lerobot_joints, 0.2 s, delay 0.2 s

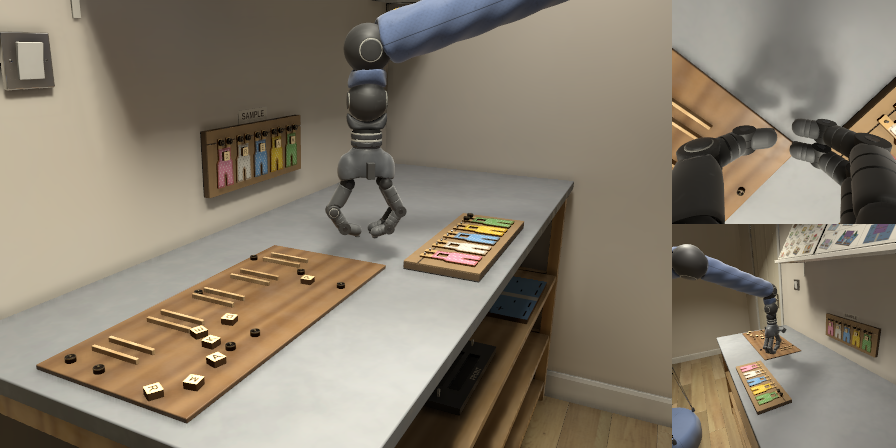R joints 91 46 -112 82 -69 4 -95, 841 -432 56, -1 0 -100, -75 -66 1, 15, tips 0 -20 159, 15 18 160, -15 18 160. Torso joints 769. Base. Camera 283 590 418, 50 -82 -28, -85 -52 1
{"j1.pos": 91.3, "j2.pos": 46.1, "j3.pos": -112.3, "j4.pos": 81.6, "j5.pos": -69.4, "j6.pos": 3.5, "j7.pos": -95.0, "grip.pos": 10, "thumb_x.pos": 0.0, "thumb_y.pos": -19.7, "thumb_z.pos": 159.1, "index_x.pos": 15.2, "index_y.pos": 18.3, "index_z.pos": 160.1, "middle_x.pos": -15.2, "middle_y.pos": 18.0, "middle_z.pos": 160.2, "t1.pos": 769.1, "forward.pos": 0.0, "left.pos": 0.0, "turn_left.pos": 0.0}

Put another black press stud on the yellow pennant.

{"j1.pos": 90.2, "j2.pos": 36.9, "j3.pos": -110.4, "j4.pos": 78.3, "j5.pos": -70.6, "j6.pos": 3.9, "j7.pos": -90.4, "grip.pos": 10, "thumb_x.pos": 0.0, "thumb_y.pos": -19.8, "thumb_z.pos": 159.0, "index_x.pos": 15.2, "index_y.pos": 18.4, "index_z.pos": 160.0, "middle_x.pos": -15.2, "middle_y.pos": 18.1, "middle_z.pos": 160.1, "t1.pos": 768.5, "forward.pos": 0.0, "left.pos": 0.0, "turn_left.pos": 0.0}
